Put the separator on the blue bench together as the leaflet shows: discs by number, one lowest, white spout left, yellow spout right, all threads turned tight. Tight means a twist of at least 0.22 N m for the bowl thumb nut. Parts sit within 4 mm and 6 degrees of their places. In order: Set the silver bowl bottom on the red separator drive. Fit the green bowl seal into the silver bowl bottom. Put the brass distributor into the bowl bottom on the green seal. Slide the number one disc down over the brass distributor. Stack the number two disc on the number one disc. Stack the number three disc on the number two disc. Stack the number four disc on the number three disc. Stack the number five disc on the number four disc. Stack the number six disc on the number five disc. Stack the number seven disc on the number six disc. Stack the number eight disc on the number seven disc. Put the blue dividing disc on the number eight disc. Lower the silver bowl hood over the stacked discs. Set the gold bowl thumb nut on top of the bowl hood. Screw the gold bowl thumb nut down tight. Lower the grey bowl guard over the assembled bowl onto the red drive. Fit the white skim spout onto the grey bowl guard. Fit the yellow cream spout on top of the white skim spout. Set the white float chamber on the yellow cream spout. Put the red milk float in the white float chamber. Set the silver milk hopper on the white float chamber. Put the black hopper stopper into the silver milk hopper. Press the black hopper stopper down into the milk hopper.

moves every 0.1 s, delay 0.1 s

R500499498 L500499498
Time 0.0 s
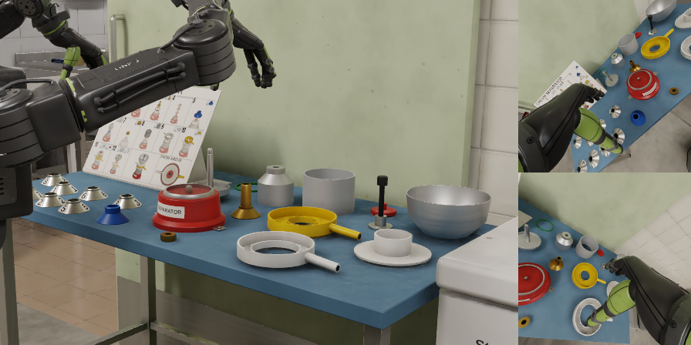C512 R492542661500600501578499563096t515488623i521606624m504606625r487607622l472604602e480521573 L408551692501600500422501438096t515512623i521394624m504394625r487393622l472396602e325537703

R499499499
R498500500501500502500
R495502501502499504500
R493503502504498506500e502502499
R490505504505498509500e502501498
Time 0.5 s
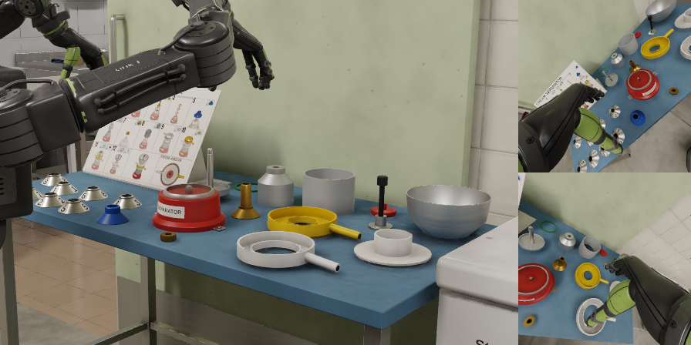C512 R490543662496600502577501563096t515488623i521606624m504606625r487607622l472604602e481522573 L408551692501600500422501438096t515512623i521394624m504394625r487393622l472396602e325537703

R486506506506498512500e503504497
R482506507508498514500e504506498
R478505509509498517500e504507495
R474503510510498520500e505510494
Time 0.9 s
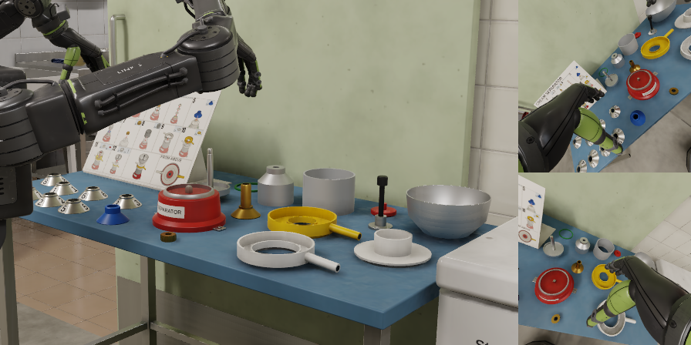C512 R483546665477597512574509566096t515488623i521606624m504606625r487607622l472604602e482524571 L408551692501600500422501438096t515512623i521394624m504394625r487393622l472396602e325537703

R470501510511498523500e505509496
R467498509512498527500e506511494
R465493509512499530500e506514493
R465487508512501533500e506514493
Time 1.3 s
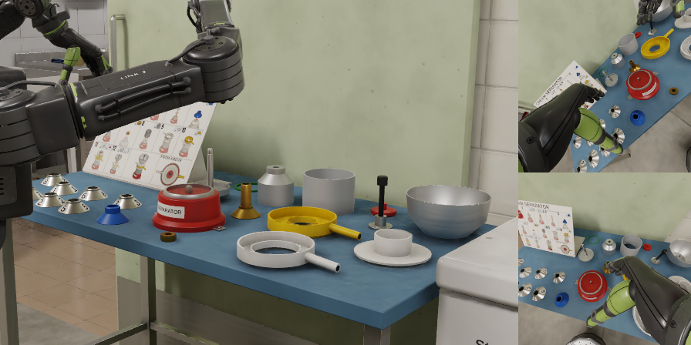C512 R468546671444579525566524571096t515488623i521606624m504606625r487607622l472604602e484528568 L408551692501600500422501438096t515512623i521394624m504394625r487393622l472396602e325537703

R466482507511502536500e505512493
R470476505510503540500e505513494
R477470503509505542500e506518491
R485466501508507545500e506518491
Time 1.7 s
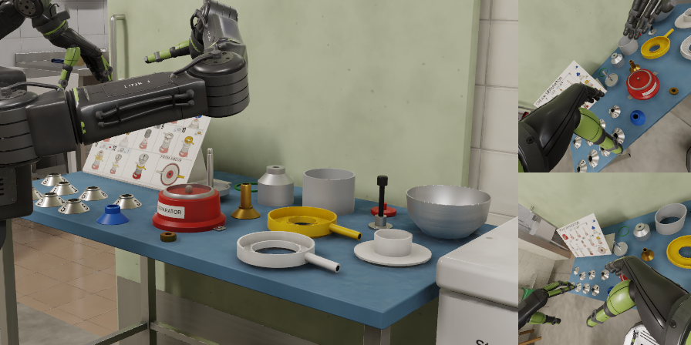C512 R453535675413532537548546575096t515488623i521606624m504606625r487607622l472604602e487533565 L408551692501600500422501438096t515512623i521394624m504394625r487393622l472396602e325537703

R495464500506508547500e505516490
R507465499504509549500e505517489
R519467499502510551500e504516490
R530472499500511553500e504518488
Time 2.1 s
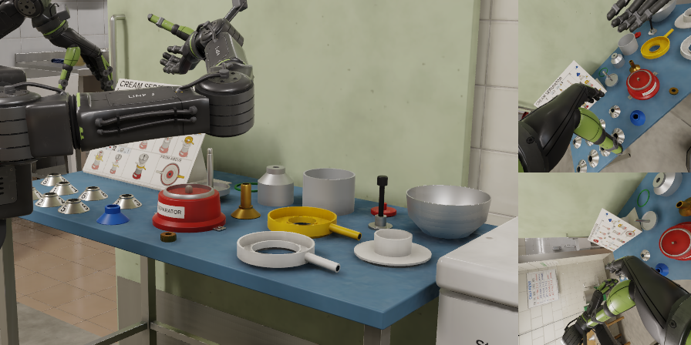C512 R453517676420465548517564575096t515488623i521606624m504606625r487607622l472604602e489540561 L408551692501600500422501438096t515512623i521394624m504394625r487393622l472396602e325537703

R542479499497513555500e503517489 Le498497499
R552482497496514556500e503511487 Le499497499
R561494495494515558500e503510487 L499500499
R565500492494517558500
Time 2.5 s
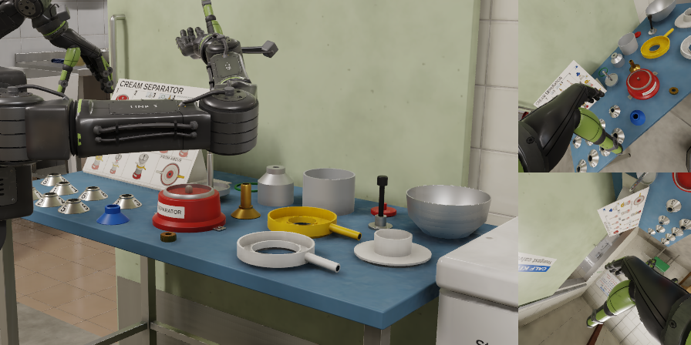C512 R475508676482424562475565572096t515488623i521606624m504606625r487607622l472604602e490547555 L408551692501600500422500438096t515512623i521394624m504394625r487393622l472396602e324537703

R565513489493517559500e502504488
R561525485493517558500e502502487
R553538480492517558500e502501487
R544546475491518556500e502500487
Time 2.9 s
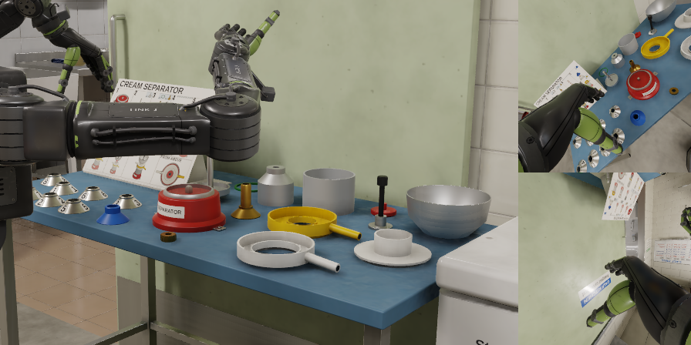C512 R506516671559451564447536577096t515488623i521606624m504606625r487607622l472604602e491548550 L408551692501600500422501438096t515512623i521394624m504394625r487393622l472396602e324537703

R535550471491518554500e501500489
R528548467491520552500e501496488 Le502502501
R523542463492521548500e500493488 Le503503501
R520533460494521544500e500490488 Le502503501
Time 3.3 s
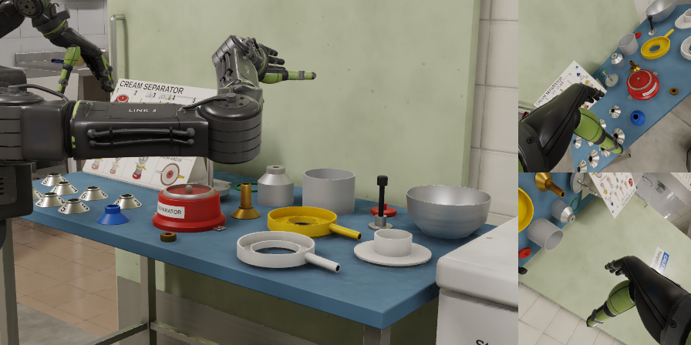C512 R522541658587521544454505589096t515488623i521606624m504606625r487607622l472604602e492547544 L408551692501600500422501438096t515512623i521394624m504394625r487393622l472396602e325537703

R518523458496522542500e500489488
R514516458498522539500e499486487
R510509460499522536500e499487489
R505505463499521533500e498489489
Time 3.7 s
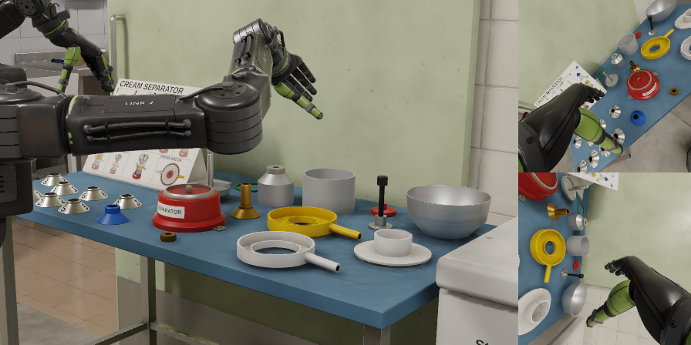C512 R529553639567573515487491599096t515488623i521606624m504606625r487607622l472604602e492542538 L408551692501600500422500438096t515512623i521394624m504394625r487393622l472396602e325537703

R500497467500518530500e498486491
R498497470500516527500e498490491
R495494474500514523500e498492492
R494494478500512520500e498492493
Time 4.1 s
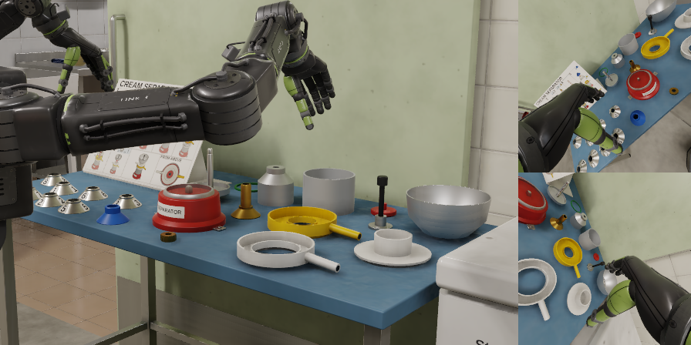C512 R527554625531595502518492598096t515488623i521606624m504606625r487607622l472604602e491538533 L408551692501600500422501438096t515512623i521394624m504394625r487393622l472396602e325538703

R494494481500510518500e498495493
R494493485501508515500e499494496
R495494488500506511500
R495495491500505508500
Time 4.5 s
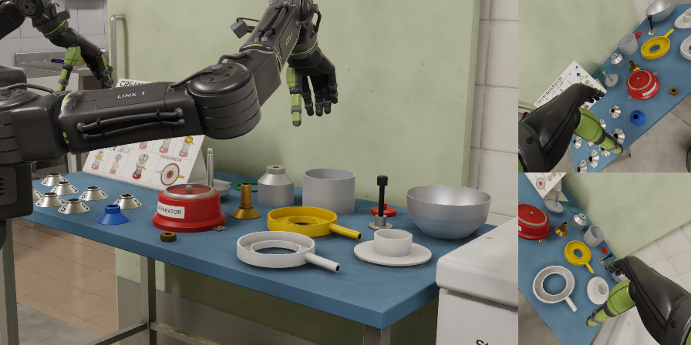C512 R524552617506600500533498594096t515488623i521606624m504606625r487607622l472604602e490535530 L408551692501600500422501438096t515512623i521394624m504394625r487393622l472396602e325538703

R497496494500503505500
R498498497500501502500
R499499499
hold
hold
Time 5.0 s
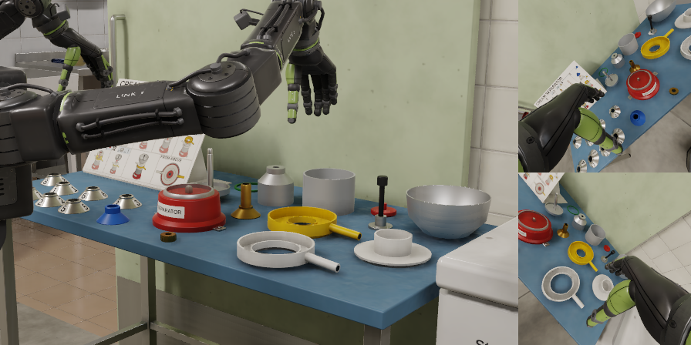C512 R523551615500600500536500593096t515488623i521606624m504606625r487607622l472604602e490534529 L408551692501600500422501438096t515512623i521394624m504394625r487393622l472396602e325538703

hold
hold
hold
R498498499
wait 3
B501500499
B508503494
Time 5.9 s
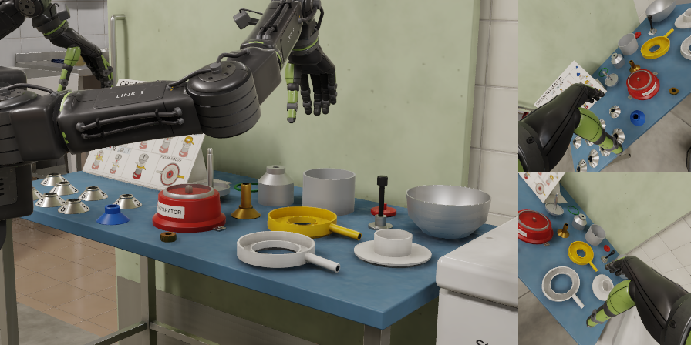C512 R522551615500600500536500593096t515488623i521606624m504606625r487607622l472604602e490534529 L408551692501600500422501438096t515512623i521394624m504394625r487393622l472396602e325538703

B520509485
B533514476
B543518468
B549520464
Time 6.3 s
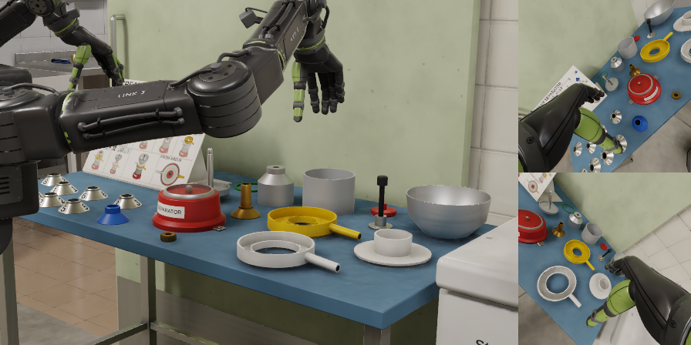C512 R527550615500600500540499592096t515488623i521606624m504606625r487607622l472604602e492534532 L416550696501600501419501441096t515512623i521394624m504394625r487393622l472396602e335538712

L501500501 B552521462
B550520464
B544517467
B534513474
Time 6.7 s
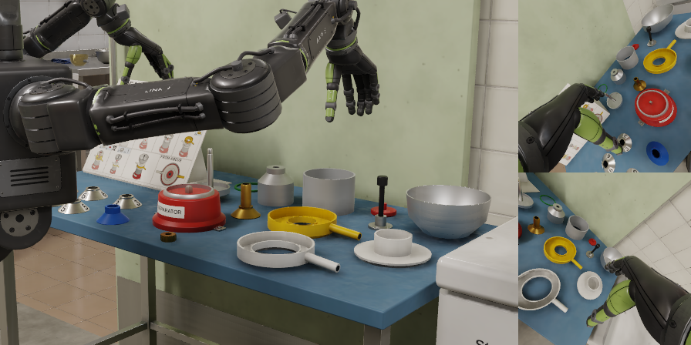C512 R544551620500600499550500586096t515488623i521606624m504606625r487607622l472604602e498534539 L442551713500600500413500451096t515512623i521394624m504394625r487393622l472396602e362538736

R497497495 B523509482
B510504492
hold
hold
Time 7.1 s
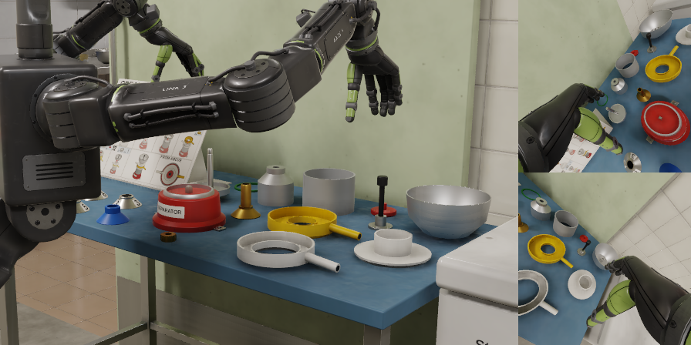C512 R552551619500600500555500583096t515488623i521606624m504606625r487607622l472604602e501534541 L456551718500600500410500456096t515512623i521394624m504394625r487393622l472396602e377537746

hold
hold
hold
hold
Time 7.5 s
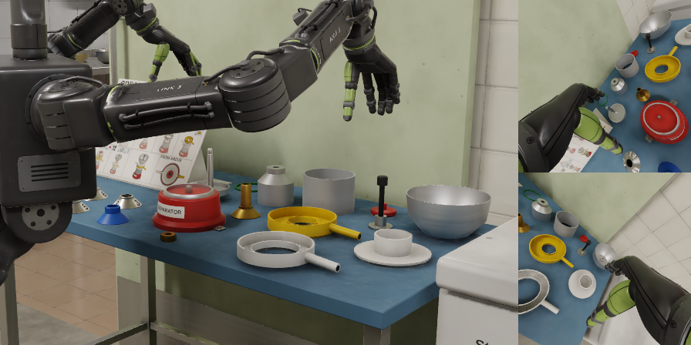C512 R551550618500600500555500584096t515488623i521606624m504606625r487607622l472604602e501534541 L455551717501600500410501456096t515512623i521394624m504394625r487393622l472396602e377538746

hold
hold
hold
hold
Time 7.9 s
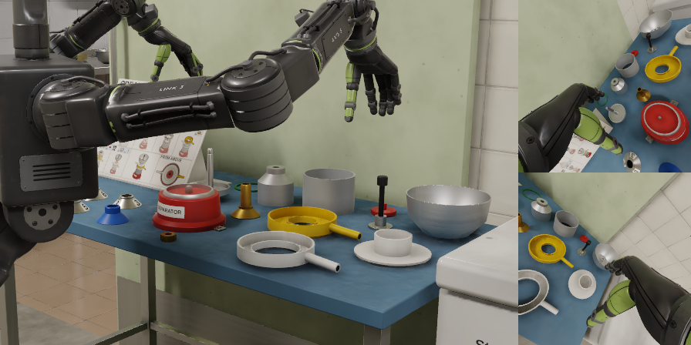C512 R551551619500600500555500584096t515488623i521606624m504606625r487607622l472604602e501534541 L455551717501600500410501456096t515512623i521394624m504394625r487393622l472396602e377538746

Lr500501500
Li501500500m501500500r500518501l500505503
Li502500500r500547490l503533506
Li502500500m502500500r502562461l507560489
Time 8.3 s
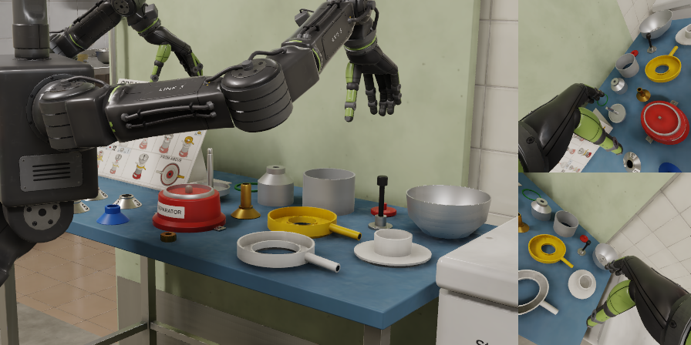C512 R551551619500600500555500583096t515488623i521606624m504606625r487607622l472604602e501534541 L455551718501600500410501456096t515512623i521394624m504394625r488399622l472397603e377538746

Lr503542450l507556459
Lr501516459l502527455
Lr501502482
Ll500499493
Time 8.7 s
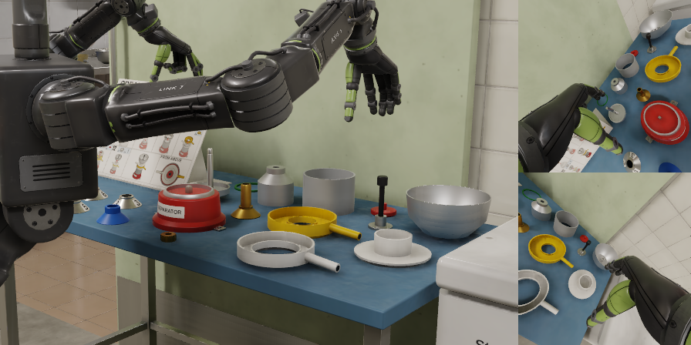C512 R551551619500600500555500584096t515488623i521606624m504606625r487607622l472604602e501534541 L455551717501600500410501456096t515512623i523394624m506394625r490459573l479463570e377538746

Lt500496501i500506501m500505500r500500498l501500496
L499494500500502500500t500488501i500515501m500512500
L500490501500504500500t500488501i501514501m500512500
L504499506500506500500t500487500i501511500m500512500r500500499
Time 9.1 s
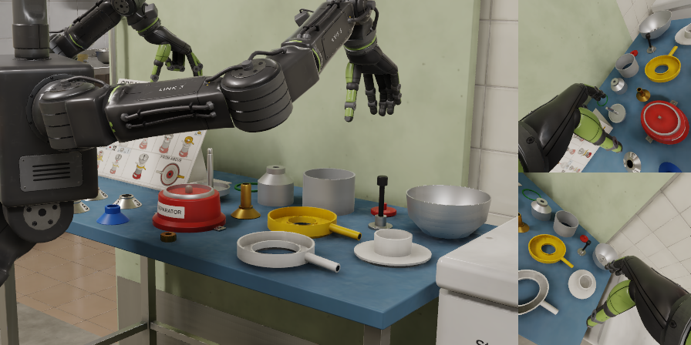C512 R551551619500600500555500583096t515488623i521606624m504606625r487607622l472604602e501534541 L455550718501600500410500457090t515507624i523403626m506400625r490460567l479461560e377537746

L509513514500509500500t500488500i500511500m500512500
L513526522500513500500t500487500i500511500m500512500
L516534528500516500500t500487500i500511500m500512500
L518538531500518499500t500489500i500512500m500512500
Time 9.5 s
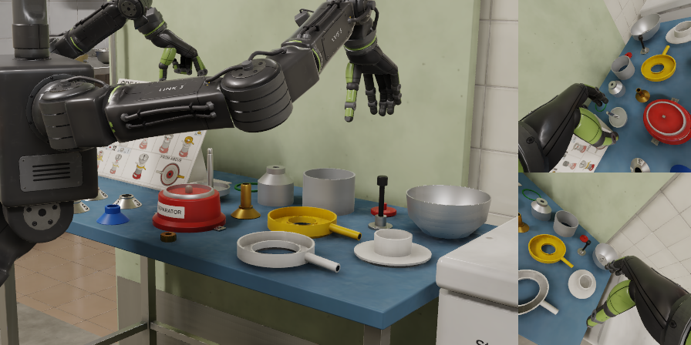C512 R551551619500600500555500583096t515488623i521606624m504606625r487607622l472604602e501534541 L459555723500600500405500470058t515490624i524418626m506416625r490460566l479461560e374541746

L519539532500519499500t500490500i500506500m500511500
L520540532500519499500t500498500i500505500m500505500
L520539531500518499500t500497500m500503500
L516536525500516499500i500503499
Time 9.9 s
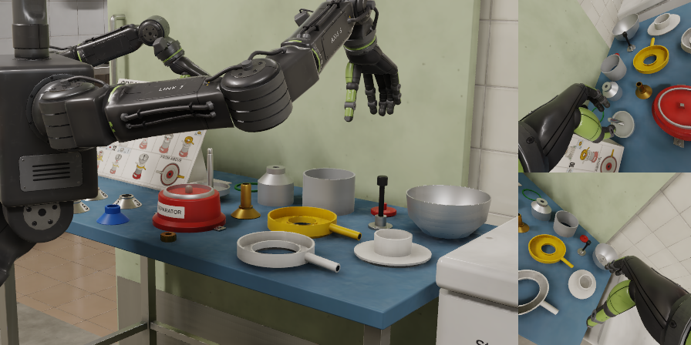C512 R551551619500600500555500583096t515488623i521606624m504606625r487607622l472604602e501534541 L467573738500600500400500497035t515479624i524428626m506429625r490460566l479461560e372548746

L511533518500514499500t500489498i499506498m500506498r500500498l500500498
L505524509500509499500t500497500i500501500m500502500r500499500l501500500e504505500
L501514502t500501500i500498500m500499500r500500501
L499506500i500497501r500500501l500500501
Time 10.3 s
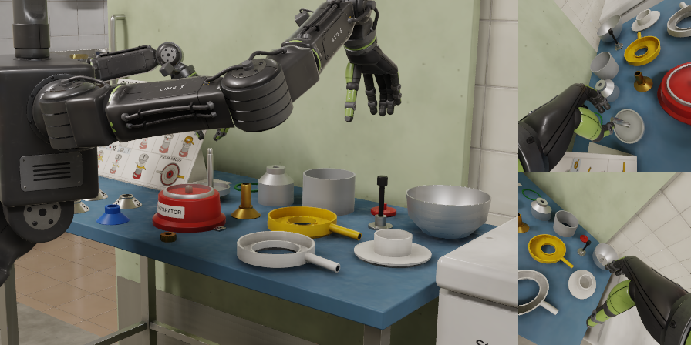C512 R551551619500600500555500583096t515488623i521606624m504606625r487607622l472604602e501534541 L473587746500600500401500517024t515472624i523434624m506433624r490460565l479461559e375552746

L499503499
hold
hold
hold
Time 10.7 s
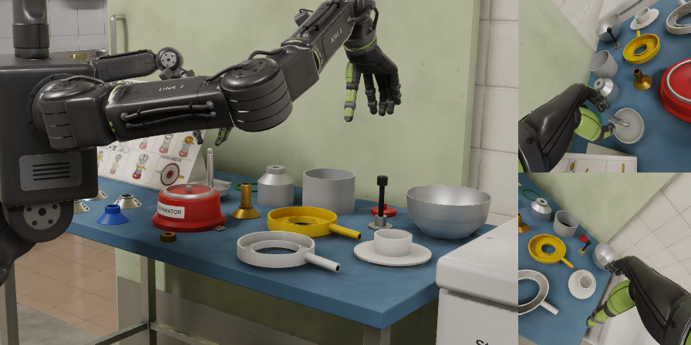C512 R551551619500600500555500583096t515488623i521606624m504606625r487607622l472604602e501534541 L473589747501600500401501517031t515476624i523430625m506430625r490460566l478461560e375552746

hold
L499498499
L498497498
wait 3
L500504501
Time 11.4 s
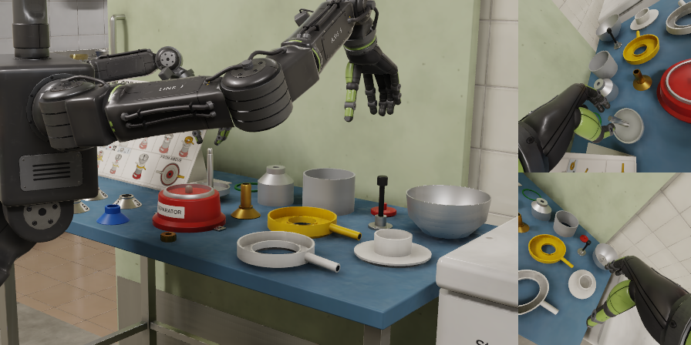C512 R551551619500600500555500584096t515488623i521606624m504606625r487607622l472604602e501534541 L472589746501600500401501517031t515476624i523430625m506430625r490460566l478461560e374552746

L499510502501500500500
L499516501
L499520501
L499522500
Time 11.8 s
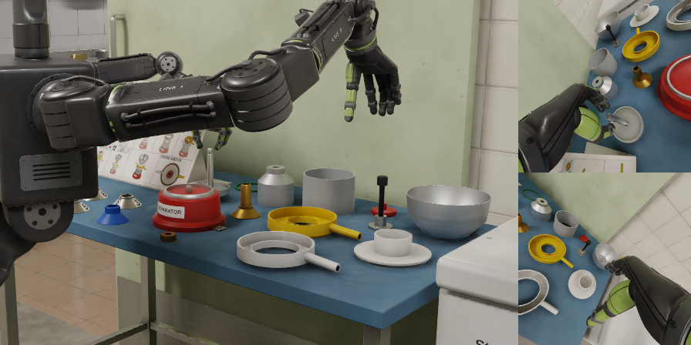C512 R551551619500600500555500583096t515488623i521606624m504606625r487607622l472604602e501534541 L472593747501600501401501517031t515476624i523430625m506430625r490460566l478461560e374553746

L499521500
L499516499
L500510499
hold
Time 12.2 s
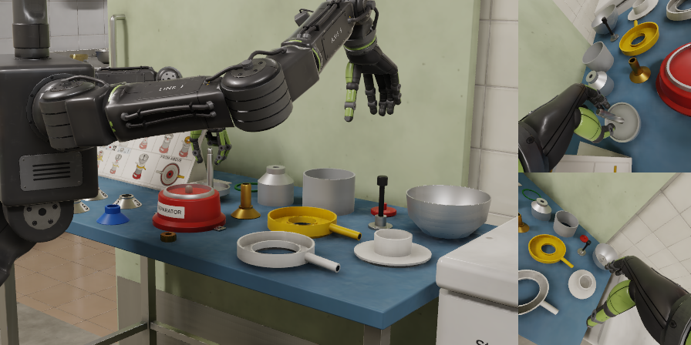C512 R551551619500600500555500584096t515488623i521606624m504606625r487607622l472604602e501534541 L472602747501600501401501517031t515476624i523430625m506430625r490460566l478461560e374556746

hold
Lt500495500i500505500m500504500
L499499499
Li500506500m500504500
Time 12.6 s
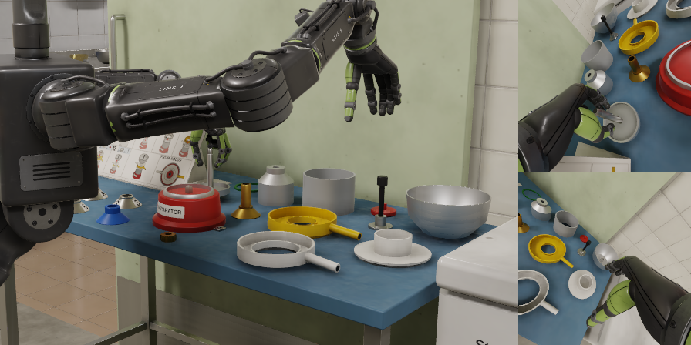C512 R551551619500600500555500584096t515488623i521606624m504606625r487607622l472604602e501534541 L472604747501600501401501517029t515475624i523432626m506431625r490460566l478461560e374556746

Lt500496500i500505500m500504500
Li500506500m500504500
Lt500497500i500506500m500504500
Lt500497500i500504500m500504500
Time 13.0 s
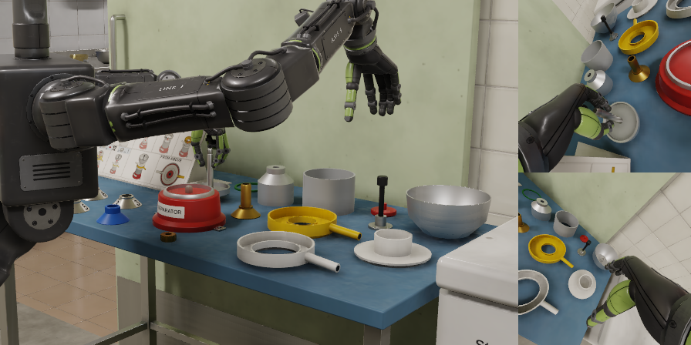C512 R551551619500600500555500583096t515488623i521606624m504606625r487607622l472604602e501534541 L472604747501600501401501517016t515470624i523439626m506437625r490460566l478461560e373556746

Lt500496500i500500499m500504500
Lt500496500m500504500
Lt500501500i500501500m501500500
Lt500496498i499505499m500502498r500500499l501500499
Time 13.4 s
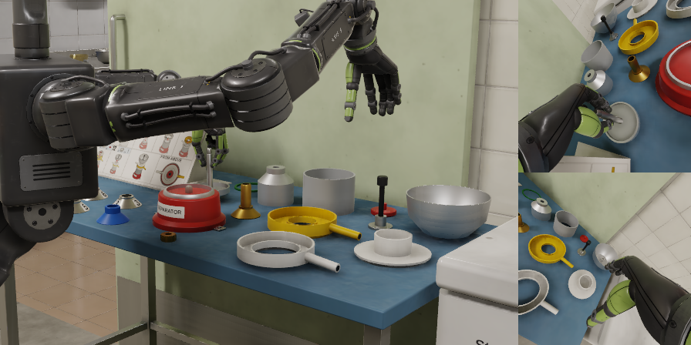C512 R551551619500600500555500583096t515488623i521606624m504606625r487607622l472604602e501534541 L472604747501600501401501517010t515466624i524441625m506441626r490460566l478461560e374556746

Lt501489496i499508498m500505497r500500497l501500497
Lt501487496m499506497
Lt501491498i499505499m500504499r500500497l501500497
Lr500500497
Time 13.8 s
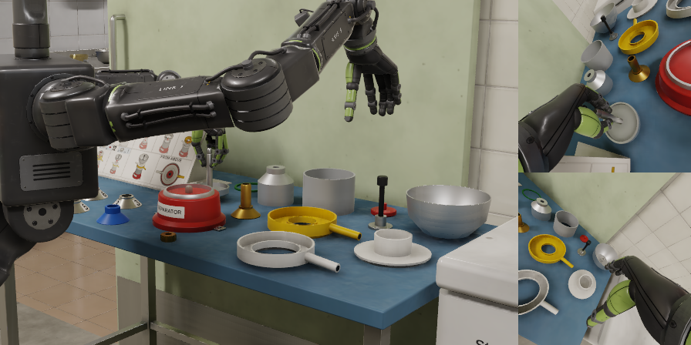C512 R551551619500600500555500583096t515488623i521606624m504606625r487607622l472604602e501534541 L472604747501600501401501517008t515465624i524443625m506442624r490460564l479461557e373556746

Lr500500497l500500498
Lt501491497r500500497l500500498
L500497500
L500492500r500499497l500499498
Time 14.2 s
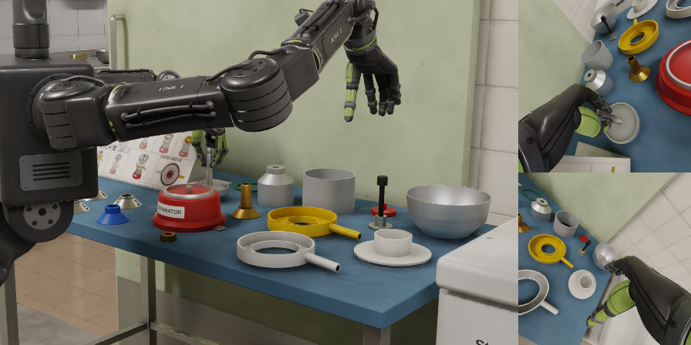C512 R551551619500600500555500584096t515488623i521606624m504606625r487607622l472604602e501534541 L472604747501600501401501517008t515465624i523443626m506441625r490460560l479461555e373556746

L499484499
R499499499 L499471497t501490497i499506498m499505498l500499498
L498461492t501488496i499507497m499506497r500499499
L495462476t501487496l500499499
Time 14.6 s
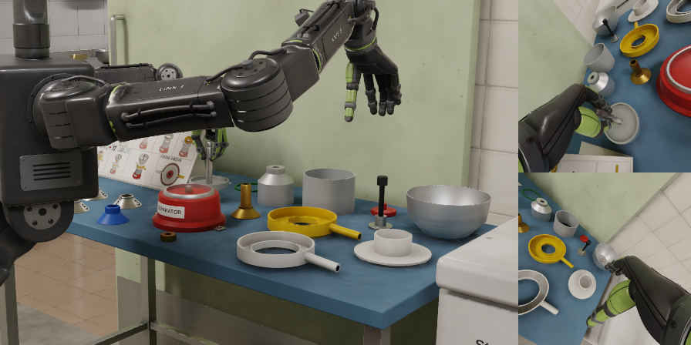C512 R551551619500600500555500584096t515488623i521606624m504606625r487607622l472604602e501534541 L472598747501600501401501517008t515465624i524443626m506441625r490459558l478460552e374555746

L491469459m500506497r500499499l500499499
L489474449t502486495i498507497m500507497r499499499e498491500
L489476446r499499499e500490501
L489478446
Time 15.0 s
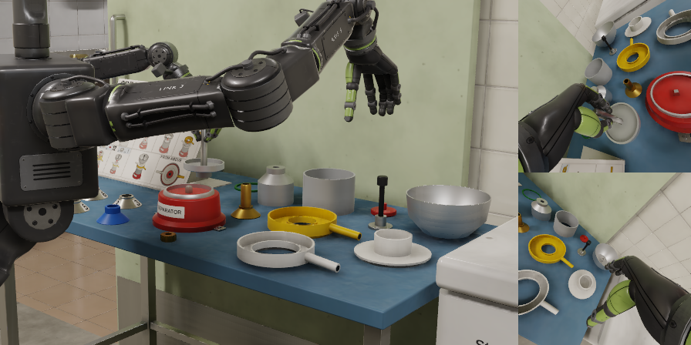C512 R551551619500600500555500584096t515488623i521606624m504606625r487607622l472604602e501534541 L469584732501600501401501517006t515465624i524444625m506442625r490458556l478459551e372551746

L489478447500500501500
L490477449
L490481451
L492495462
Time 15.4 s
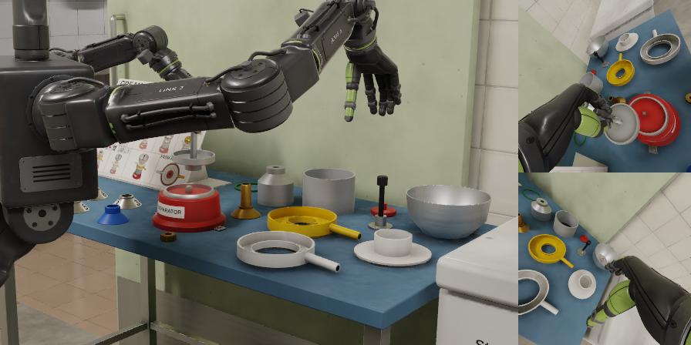C512 R551550619500600500555500584096t515488623i521606624m504606625r487607622l472604602e501535542 L465574709501600501401501517006t515464624i523444625m506442625r490458556l478458551e376547747

L495510475
L497515488
L499512497
L499507500
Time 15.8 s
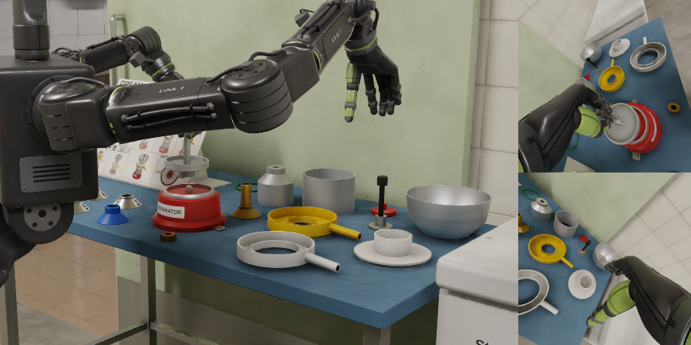C512 R551551619500600500555500584096t515488623i521606624m504606625r487607622l472604602e501535542 L463577696500600500402500517006t515464624i523444625m506442625r490458556l478458551e381548747

L499503500
hold
hold
hold
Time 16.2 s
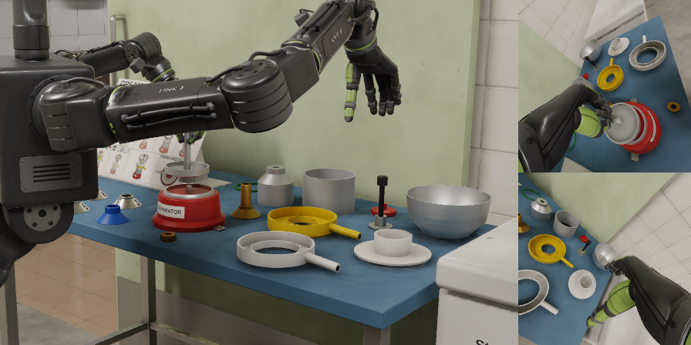C512 R551551619500600500555500584096t515488623i521606624m504606625r487607622l472604602e501535542 L463579697500600500402500517006t515464624i523444625m506442625r490458556l478458551e380549747

L500499499499499498500
L500501499498499497500
L500504499498500498500
L500507499
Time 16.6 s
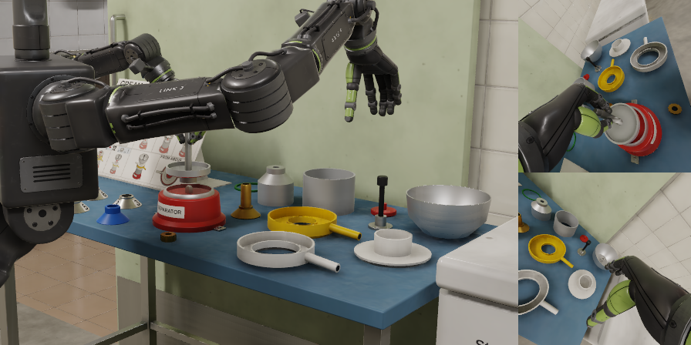C512 R551551619500600500555500583096t515488623i521606624m504606625r487607622l472604602e501535542 L463579696503600499401503516006t515464624i523444625m506442625r490458556l478458551e379549747

L499508499
L499506499500500499500
L499503499
hold
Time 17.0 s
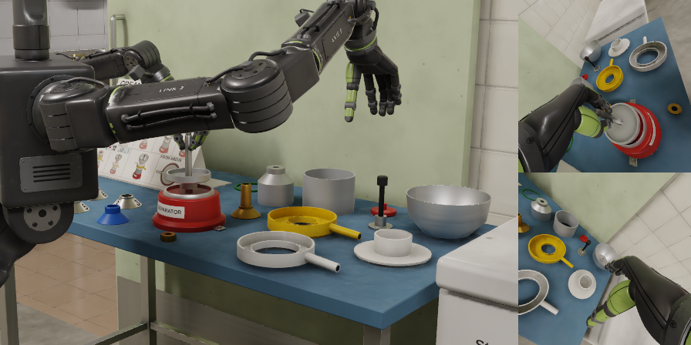C512 R551551619500600500555500583096t515488623i521606624m504606625r487607622l472604602e501535542 L464583696503600498402504517006t515464624i523444625m506442625r490458556l478458551e378551747

hold
hold
L499500500
L499502499
L499504499501500500500
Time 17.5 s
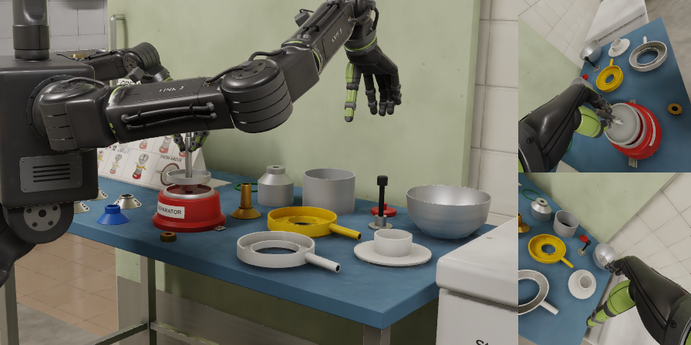C512 R551551619500600500555500583096t515488623i521606624m504606625r487607622l472604602e501535542 L463584696504600498402504517006t515464624i523444625m506442625r490458556l478458551e377551747

L499504499
hold
hold
hold
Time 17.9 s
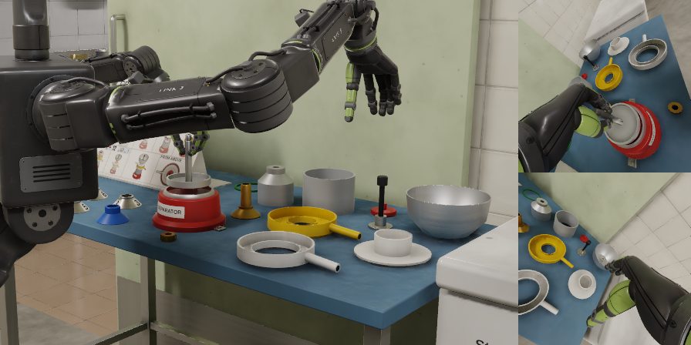C512 R551551619500600500555500584096t515488623i521606624m504606625r487607622l472604602e501535542 L463586696504600499402504517006t515464624i523444625m506442625r490458556l478458551e377551747

Lt501493499i499504499m500504499
Lt500499500i500501500m500501500
L500497500t500502500i500498500m500498500
L500496500t500504499i500496499m500496499
L499494499t500509500i500488500m500490500r500501502l500501501
